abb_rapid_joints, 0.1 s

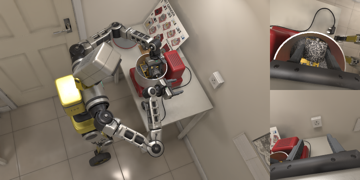R joints 74 51 -63 131 -155 83 69, 521 -173 332, 94 3 -34, 3 -100 -1, 70. L joints 87 24 -75 86 -84 86 -29, 481 17 223, -1 -34 -94, -100 2 0, 59. Torso joints 470. Base. Camera -37 -620 1491, 24 39 -89, 92 -39 7
T_ROB_R: MoveAbsJ [73.8,51.2,-63.0,130.7,-155.3,82.8,69.0], vmax, fine, tool0;
T_ROB_R: g_MoveTo 70.0;
T_ROB_L: MoveAbsJ [87.2,23.7,-75.4,85.6,-83.8,86.0,-29.3], vmax, fine, tool0;
T_ROB_L: g_MoveTo 58.9;
Set_torso [469.9];
Set_base [0.0,0.0,0.0];

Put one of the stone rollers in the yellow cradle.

T_ROB_R: MoveAbsJ [73.8,51.3,-63.0,130.8,-155.3,82.8,69.0], vmax, fine, tool0;
T_ROB_L: MoveAbsJ [86.1,24.1,-75.8,86.5,-84.6,84.9,-29.3], vmax, fine, tool0;
T_ROB_L: g_MoveTo 48.7;
